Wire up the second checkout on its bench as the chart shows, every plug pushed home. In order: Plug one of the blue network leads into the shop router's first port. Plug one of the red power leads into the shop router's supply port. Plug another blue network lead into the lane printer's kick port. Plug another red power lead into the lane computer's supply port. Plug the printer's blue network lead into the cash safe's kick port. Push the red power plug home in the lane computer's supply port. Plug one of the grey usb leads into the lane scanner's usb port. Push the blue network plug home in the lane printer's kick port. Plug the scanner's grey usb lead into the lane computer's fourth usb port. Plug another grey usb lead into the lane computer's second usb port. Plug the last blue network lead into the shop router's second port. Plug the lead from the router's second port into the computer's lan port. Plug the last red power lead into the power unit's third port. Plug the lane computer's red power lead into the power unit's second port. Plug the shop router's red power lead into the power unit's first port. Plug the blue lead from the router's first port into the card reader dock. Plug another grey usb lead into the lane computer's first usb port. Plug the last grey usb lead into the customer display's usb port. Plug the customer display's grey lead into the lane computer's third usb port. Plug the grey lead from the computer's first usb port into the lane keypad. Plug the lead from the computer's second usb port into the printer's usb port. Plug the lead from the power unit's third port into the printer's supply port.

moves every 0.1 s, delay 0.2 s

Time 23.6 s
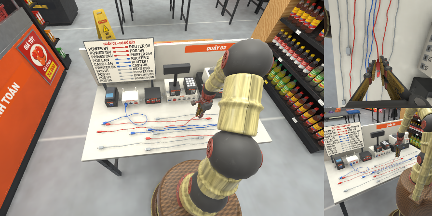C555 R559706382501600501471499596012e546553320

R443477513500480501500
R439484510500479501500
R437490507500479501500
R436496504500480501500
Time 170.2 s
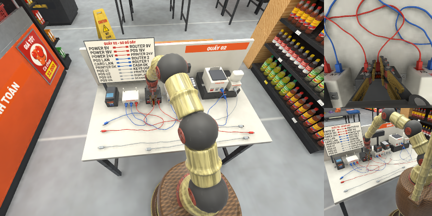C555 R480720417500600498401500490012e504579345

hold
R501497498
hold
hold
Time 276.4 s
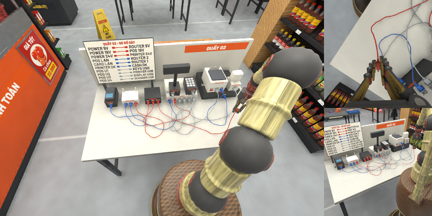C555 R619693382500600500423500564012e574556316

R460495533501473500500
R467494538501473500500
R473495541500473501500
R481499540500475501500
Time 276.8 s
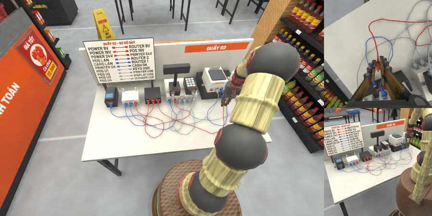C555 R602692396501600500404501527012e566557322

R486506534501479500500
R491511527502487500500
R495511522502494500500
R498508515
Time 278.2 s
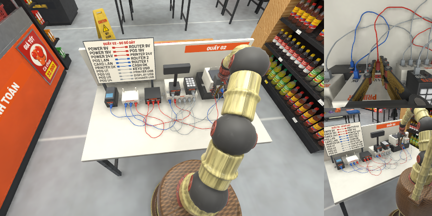C555 R593698419500600501400500490012e562569337

hold
R499500505
R498502511
R497501511
R498499507
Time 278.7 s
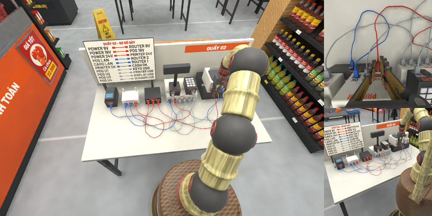C555 R593698421500600501400500490012e562570338

R499497505
R499497504
R499497505
R499496508
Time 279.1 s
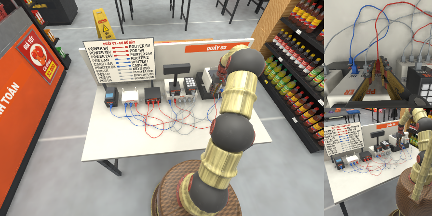C555 R593699425500600500400500490012e562573340

R498496510
R498496511
R498497511
hold
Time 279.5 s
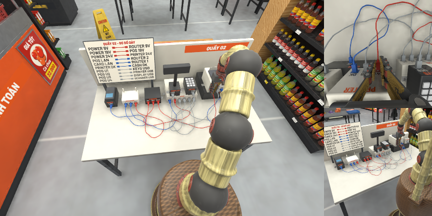C555 R592699427500600498400500490012e562575343

R499496503
R500497499
R500497497
R499497496
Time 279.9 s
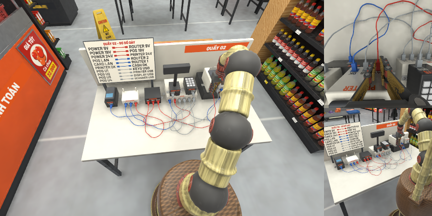C555 R592699428500600499400500490012e562576344

hold
hold
R499496497500500500510
R499496498
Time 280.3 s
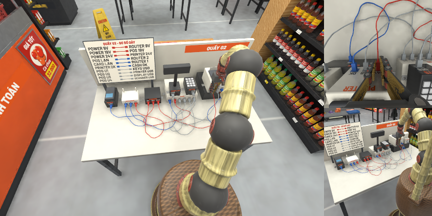C555 R592699427500600500400500490012e562574341

hold
hold
hold
hold
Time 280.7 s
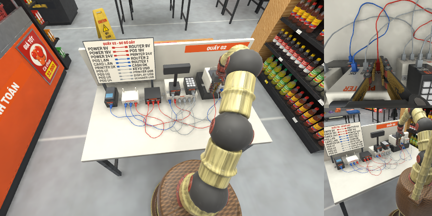C555 R592699426500600500400500490012e562574341

hold
hold
R500499499
R500497497
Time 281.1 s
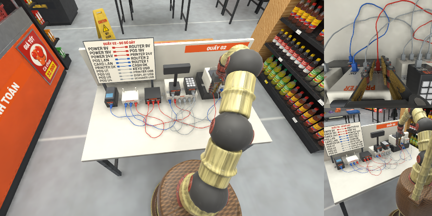C555 R592698427500600500400500490022e562574342

R500492493
R500486487500500500540
R502477477500500500540
R503470467500500500540
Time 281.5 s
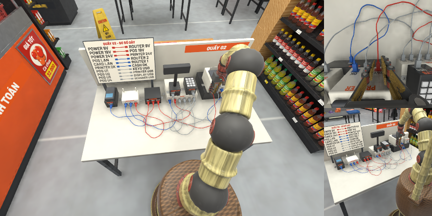C555 R593697425500600500400500490022e562573340

R504467457500500500540
R504469452500500500540
R504474456499500501540
R503480464
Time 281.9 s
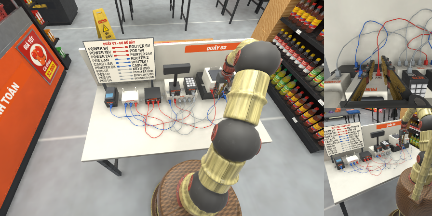C555 R594685410500600501400501490026e561561329

R503487475
R502491484
R500495492
hold
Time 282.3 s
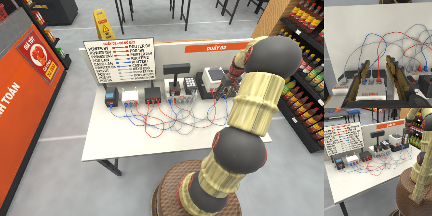C555 R596678398499600501400500490060e560551318

hold
hold
hold
hold
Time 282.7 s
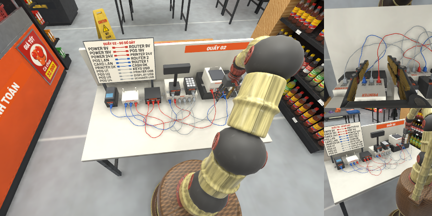C555 R596678396499600500400499490063e559550316

hold
hold
hold
hold
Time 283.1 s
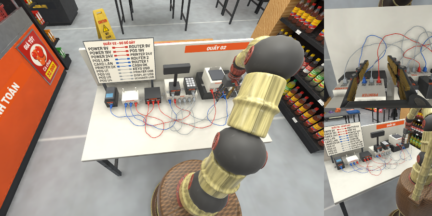C555 R596678396499600500400499490063e559550317

hold
hold
hold
hold
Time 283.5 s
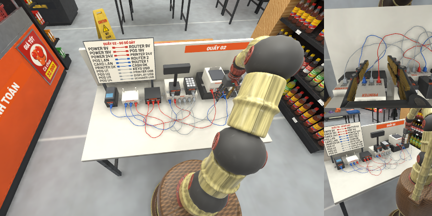C555 R596678396499600500400499490063e560550317

done
